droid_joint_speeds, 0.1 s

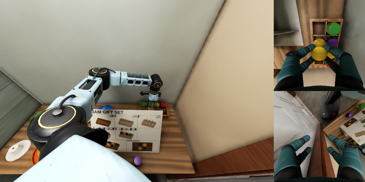R joints 19 132 25 131 -30 92 134, 261 -229 497, 0 0 -100, 0 100 0, 45, tips 19 -31 131, 19 30 131, -19 30 131, -19 -30 131. L joints 74 47 -90 89 -101 78 80, 507 236 146, 0 0 -100, 80 60 0, 20, tips 19 18 130, 19 -18 131, -19 -19 130, -19 19 131. Torso joints 842. Base. Head 40 45. Camera 114 52 707, 54 45 -71, 64 -77 0

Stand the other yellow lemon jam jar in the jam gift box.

[0.00, 0.00, 0.00, 0.00, 0.00, 0.00, 0.00, 0.60, 0.000, 0.000, 0.000, 0.000, 0.000, 0.000, 0.000, 0.000, 0.000, 0.000, 0.000, 0.000, -0.13, -0.04, -0.04, -0.09, -0.08, -0.15, -0.02, 0.96, 0.000, 0.000, 0.000, 0.000, 0.000, 0.000, 0.000, 0.000, 0.000, 0.000, 0.000, 0.000, 0.000, 0.000, 0.000, 0.00, 0.00, 0.00]
